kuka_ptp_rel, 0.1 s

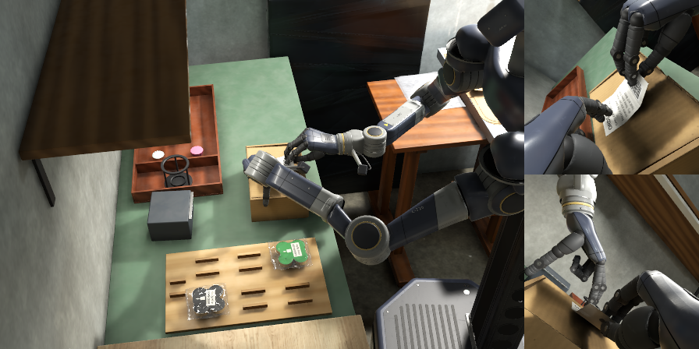R joints 74 38 -116 111 -54 -43 81, 537 -129 118, 79 3 -61, 60 14 79, 0, tips 15 41 124, 23 52 125, 5 52 125, -11 42 56, -22 42 51. L joints 10 71 -67 50 94 -63 -55, 607 -47 100, 7 -13 -99, -14 98 -14, 96, tips 15 12 123, 24 -106 124, 6 -106 125, -10 -40 66, -21 -39 60. Torso joints 542. Base. Camera 485 1127 1250, 8 -72 -69, -100 -6 -4

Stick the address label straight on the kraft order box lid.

R: PTP_REL {A1 -0.02, A2 0.01, A3 0.05, A4 -0.05, A5 0.03, A6 0.05, A7 0.02}
L: PTP_REL {A1 -0.28, A2 -0.23, A3 0.08, A4 -0.58, A5 -0.01, A6 0.17, A7 -0.49}
L: GRIP(95.8)
